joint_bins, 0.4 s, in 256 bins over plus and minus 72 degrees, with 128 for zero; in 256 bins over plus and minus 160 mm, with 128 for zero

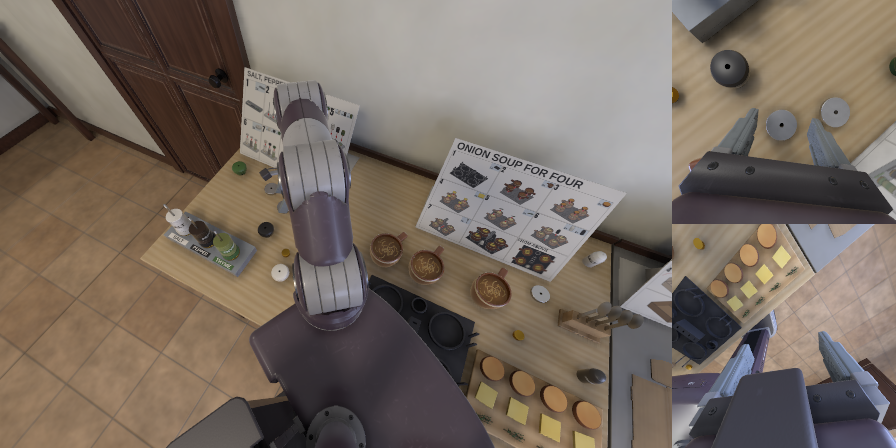R joints 38 -12 15 132 -1 44 -38, 239 -331 1174, 0 -1 -100, 0 -100 1, 94. L joints 66 48 34 76 -50 33 -43, 143 604 907, -39 16 -91, 38 92 0, 70. Torso joints 831. Base. Head 55 60. Camera -21 56 1690, 29 41 -87, 82 -57 0

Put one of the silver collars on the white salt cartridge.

128 128 128 128 128 128 128 255 128 135 129 122 125 126 132 190 128 128 128 128 128 128
